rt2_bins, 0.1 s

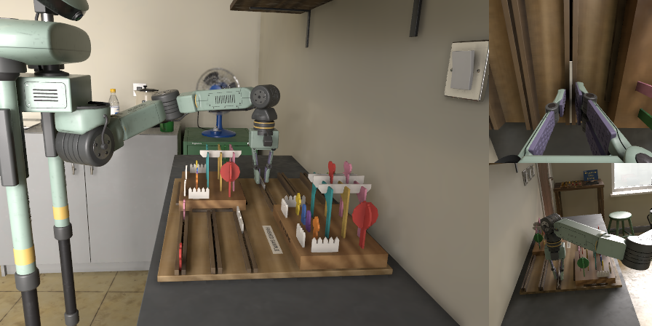R 719 91 40, 0 0 -100, -100 1 0, 16. Base. Camera 501 -1075 386, 13 96 -25, 99 -13 3

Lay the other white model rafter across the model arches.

0 128 128 128 128 128 128 255 128 128 128
